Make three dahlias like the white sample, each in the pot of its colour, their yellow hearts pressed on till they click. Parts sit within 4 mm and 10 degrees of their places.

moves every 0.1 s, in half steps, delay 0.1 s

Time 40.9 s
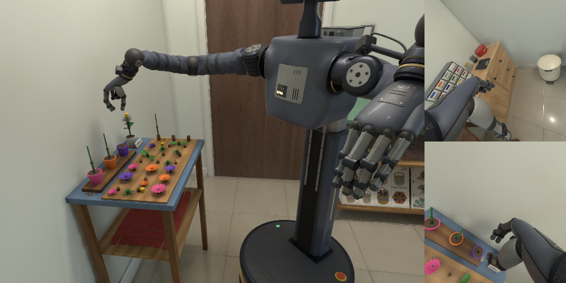C526 R399586524500600500401499517028t515525624i524568625m506568625r490541566l478539559e479554580 L555559338500600500585500553096t515512623i521394624m504394625r487393622l472396602e634563357

R555534595
R555532595
R553532596
R553534594
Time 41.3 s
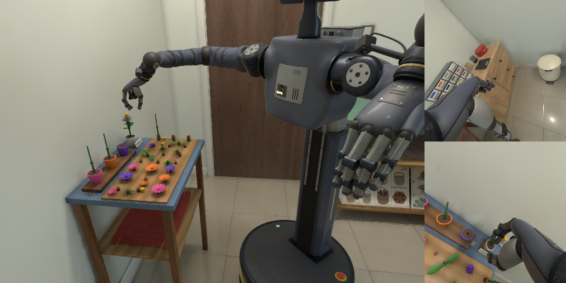C526 R410593544500600501401500517028t515525624i524568625m506568625r490541566l478539559e497542596 L555558338500600500585500553096t515512623i521394624m504394625r487393622l472396602e634563357

R552532590
R548528585498500500500e573448527
R538522567e554470517
R526516547e535480510
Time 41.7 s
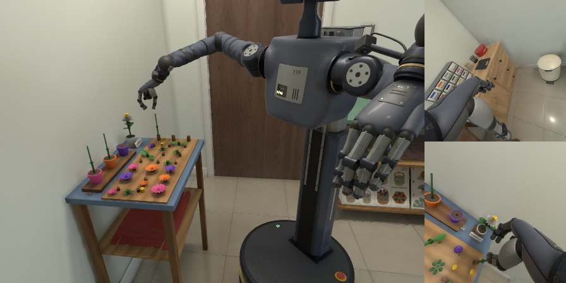C526 R421599563499600500401499517028t515525624i524568625m506568625r490541566l478539559e513531602 L555559338500600500585500553096t515512623i521394624m504394625r487393622l472396602e634563357

R512510524
hold
hold
hold
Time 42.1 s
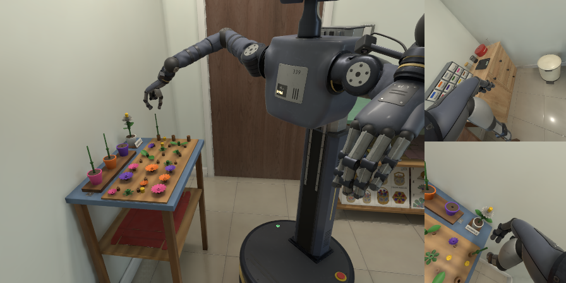C526 R423601567500600500401500517028t515525624i524568625m506568625r490541566l478539559e515529603 L555559338500600500585500553096t515512623i521394624m504394625r487393622l472396602e634564357

hold
R500522500
R500546500
R500564500
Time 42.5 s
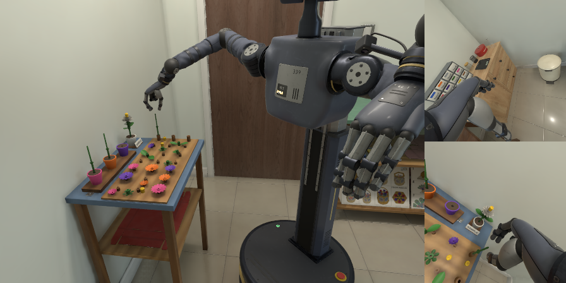C526 R423606567500600500401500517028t515525624i524568625m506568625r490541566l478539559e513530602 L555559338500600500585500553096t515512623i521394624m504394625r487393622l472396602e634564357

R500568500
R500564500
R500556500
R500546500
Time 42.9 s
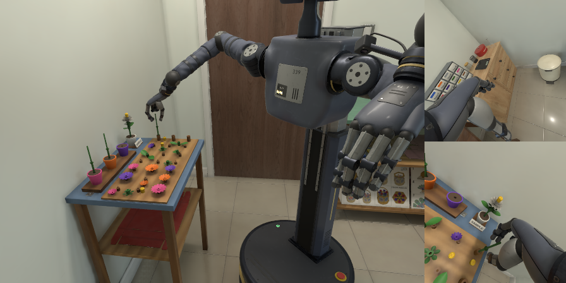C526 R423619567500600500401500517028t515525624i524568625m506568625r490541566l478539559e509534601 L555559338500600500585500553096t515512623i521394624m504394625r487393622l472396602e634563357

R502538500
R502534500
R500530500
R500518500
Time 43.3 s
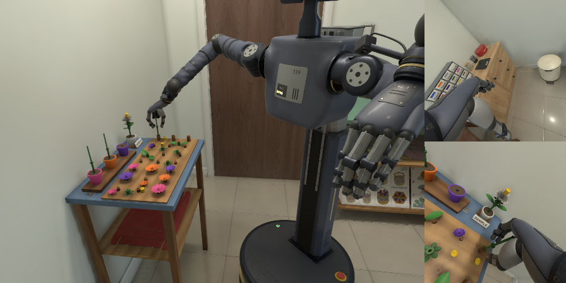C526 R423627567500600500401500517028t515525624i524568625m506568625r490541566l478539559e506536600 L555559338500600500585500553096t515512623i521394624m504394625r487393622l472396602e634564357

R500506500
R500500500
Rt500504500i500496500m500497500
Rm500496500
Rt500504500i500495500
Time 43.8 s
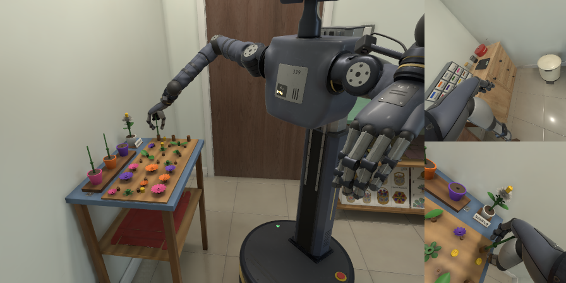C526 R423628567500600500401500517024t515527624i524566625m506567625r490541566l478539559e505537600 L555559338500600500585500553096t515512623i521394624m504394625r487393622l472396602e634563357

Rt500503500i500495500m500496500
Rt500503500i500495500m500496500
Rt500503500i500495500m500496500
Rt500503500i500496500m500496500
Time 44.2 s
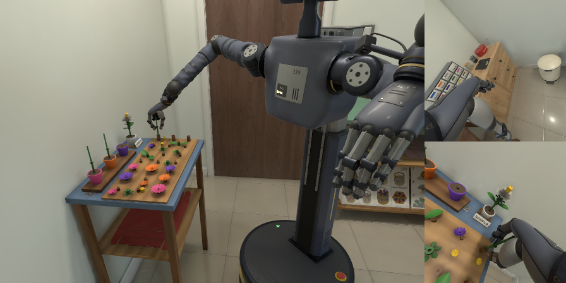C526 R423628567500600500401500517015t515531624i524560625m506562625r490541566l478539559e505537600 L555559338500600500585500553096t515512623i521394624m504394625r487393622l472396602e634563357

Rt500503500m500496500
Rt500503500m500496500
Rt500503500
Rt500501500i500498500m501500500
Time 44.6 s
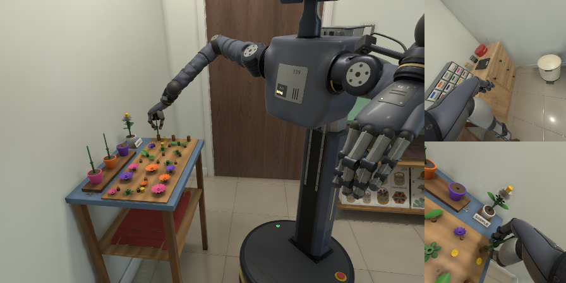C526 R423628567500600500401500517007t515535624i524557625m506557625r490541566l478539559e505536600 L555559338500600500585500553096t515512623i521394624m504394625r487393622l472396602e634563357

Rt500503499i499497499m500499499r500500498l501501498
Rt500501500i500499500m500500501r500499500l501500500
Rt500503500i500499500m500499500r500500499l500500499
Rt500502500m500499500r500500498l500500498
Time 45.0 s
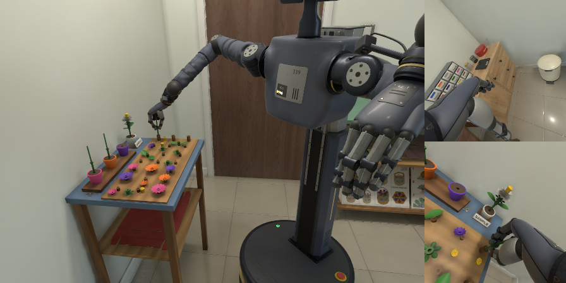C526 R423628567500600500401500517004t515537624i524555625m506556625r490540565l479539559e505536600 L555559338500600500585500553096t515512623i521394624m504394625r487393622l472396602e634563357

Rt500500501i500501500m500501500r500500501l500500501
Ri500502500m500501500
R500496500
R500478500
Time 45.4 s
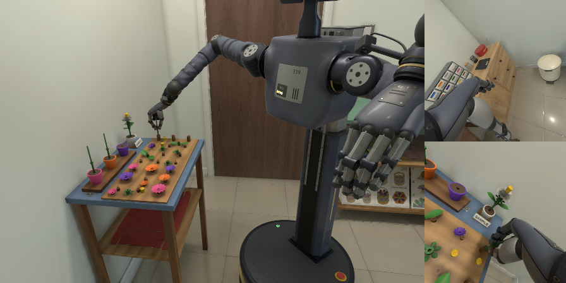C526 R423628567500600500401500517004t515537625i524556625m506557625r491540566l479539559e505536600 L555559338500600500585500553096t515512623i521394624m504394625r487393622l472396602e634563357

R500458500
R500446500
R500442498
R494438491m500499500
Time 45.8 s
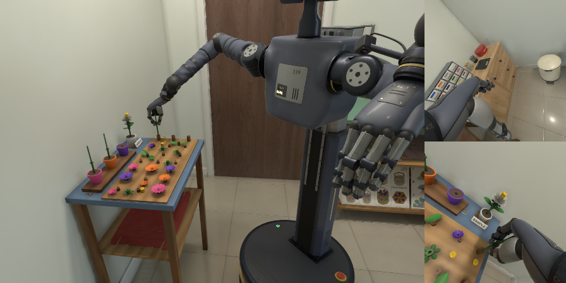C526 R423619567499600500401500517004t515537625i524556625m506557625r490540566l479539559e509533601 L555559338500600500585500553096t515512623i521394624m504394625r487393622l472396602e634563357

R485432483
R468428463
R450434443
R435460422
